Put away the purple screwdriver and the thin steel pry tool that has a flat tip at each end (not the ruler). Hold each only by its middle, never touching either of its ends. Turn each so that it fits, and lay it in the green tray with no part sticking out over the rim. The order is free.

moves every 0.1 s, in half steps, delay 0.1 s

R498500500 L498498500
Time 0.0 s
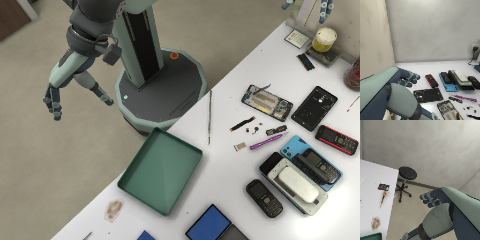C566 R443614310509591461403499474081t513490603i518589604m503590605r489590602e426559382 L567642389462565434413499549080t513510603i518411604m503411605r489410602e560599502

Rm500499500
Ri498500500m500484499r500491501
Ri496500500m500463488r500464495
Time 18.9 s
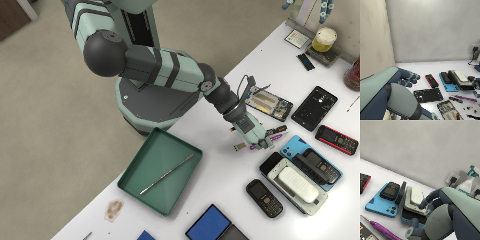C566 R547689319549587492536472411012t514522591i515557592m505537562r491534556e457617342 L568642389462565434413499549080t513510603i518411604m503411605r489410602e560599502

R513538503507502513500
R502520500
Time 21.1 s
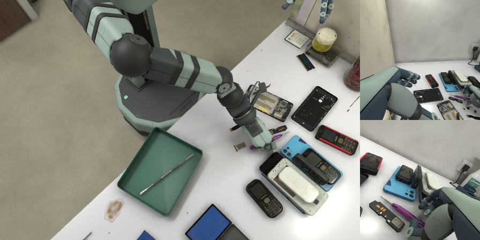C566 R549700321542591497537480409012t514522591i515557592m505537562r491534556e462622344 L567642389462565434413499549080t513510603i518411604m503411605r489410602e560599502

R496508501
R498508500
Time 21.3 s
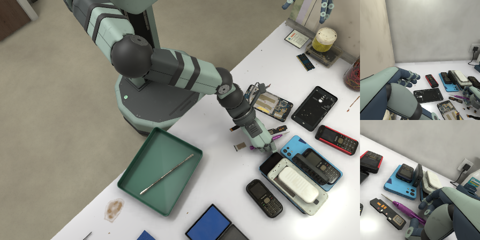C566 R549701321542591497537480409012t514522591i515557592m505537562r491534556e462623344 L567642389462565434413499549080t513510603i518411604m503411605r489410602e560599502

R498508500
R498498500
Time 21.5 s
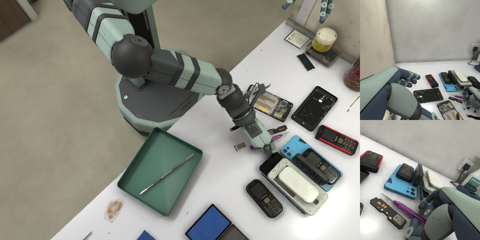C566 R549701321542590497537479409012t515522590i515557592m505537562r491534556e462623344 L567642389462565434413499549080t513510603i518411604m503411605r489410602e560599502

hold
hold
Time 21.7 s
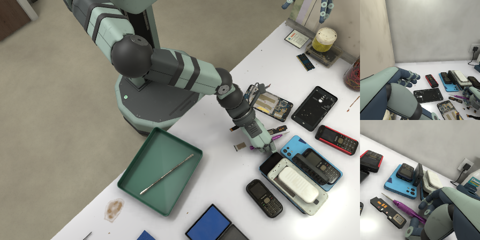C566 R549701321542591497537480409012t515522590i515557592m505537562r491534556e462623345 L567642389462565434413499549080t513510603i518411604m503411605r489410602e560599502

hold
hold
Rt499500500
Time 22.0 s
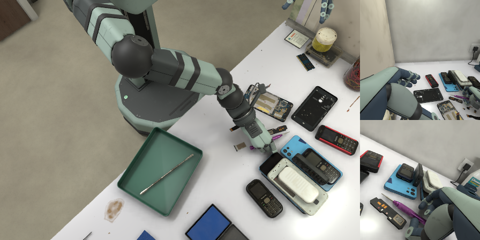C566 R549701321542591497537480409012t515522590i515557592m505537562r491534556e462623345 L567642389462565434413499549080t513510603i518411604m503411605r489410602e560599502

hold
R498502500
R498506500t500502500i500497499
Rt500505500i500494499
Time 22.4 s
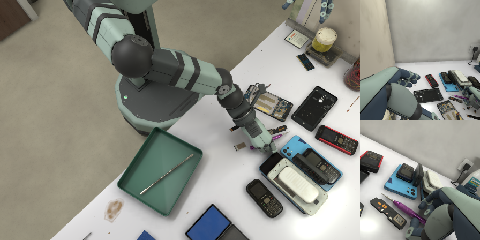C566 R549701321542591497537480409012t514522590i515557592m505537562r491534556e462623345 L567642389462565434413499549080t513510603i518411604m503411605r489410602e560599502

hold
Ri500495500
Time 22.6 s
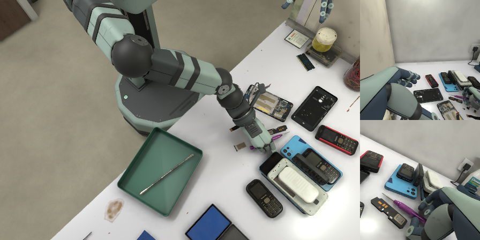C566 R549702322542591497537480409006t515525590i515552591m505537562r491534556e462623345 L567642389462565434413499549080t513510603i518411604m503411605r489410602e560599502

Ri501495500
Rt500502500i501495500
